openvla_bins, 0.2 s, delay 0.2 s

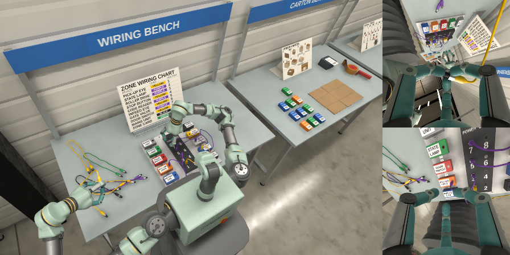R -119 74 1348, -27 70 66, 94 34 3, 34, tips 0 -25 146, 22 12 146, -21 12 146. L -375 248 1028, 44 -24 86, -87 -35 35, 13, tips 0 17 131, 11 -5 131, -13 -6 131. Base. Camera 1332, 9 -63 -77

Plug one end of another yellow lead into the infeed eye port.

92 145 110 129 78 129 60 128 128 128 128 128 128 128 128 128 129 127 171 129 129 171 0 128 128 128 128 128 128 128 128 128 128 128 128
